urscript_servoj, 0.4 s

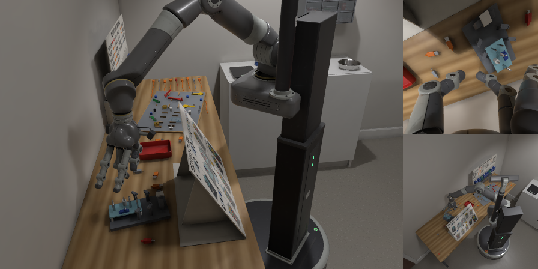R joints -70 48 3 80 -15 56 -49, 250 636 972, -2 7 -100, -28 96 7, 23, tips 0 -24 176, 30 122 160, 0 22 178, -30 125 157. Torso joints 850. Base. Camera -486 1219 1611, 52 -70 -50, -81 -58 -4
servoj([-1.2251, 0.8451, 0.0581, 1.4012, -0.2602, 0.9750, -0.8506])
rq_move(216)
set_thumb([0.000, -0.024, 0.176])
set_index([0.030, 0.122, 0.160])
set_middle([0.000, 0.022, 0.178])
set_ring([-0.030, 0.125, 0.157])
set_torso([0.850])
set_base([0.000, 0.000, 0.0000])

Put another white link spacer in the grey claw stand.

servoj([-1.1191, 0.7140, 0.0242, 1.6774, -0.1742, 0.8135, -0.8410])
set_thumb([0.000, -0.025, 0.176])
set_index([0.030, 0.125, 0.156])
set_base([0.000, 0.000, 0.0001])
